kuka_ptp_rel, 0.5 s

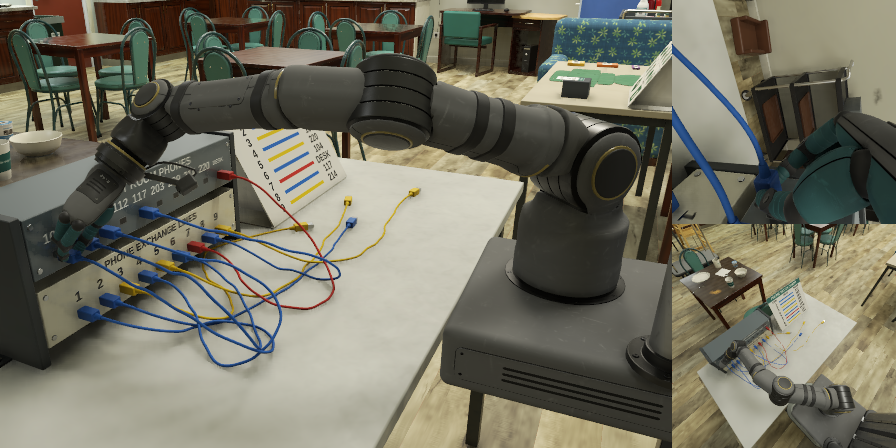R joints -45 68 -63 60 105 66 -126, 643 268 978, 52 6 -85, -8 100 2, 2, tips 15 29 104, 13 51 105, 6 37 53. Torso joints 572. Base. Camera 48 768 1312, 37 -84 -39, -91 -40 0

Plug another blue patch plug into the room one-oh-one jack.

PTP_REL {A1 0.63, A2 0.27, A3 0.07, A4 -1.03, A5 -0.12, A6 0.05, A7 0.45}
GRIP(0.0)
SET_middle({middle_x 0.0, middle_y 0.5, middle_z -1.0})
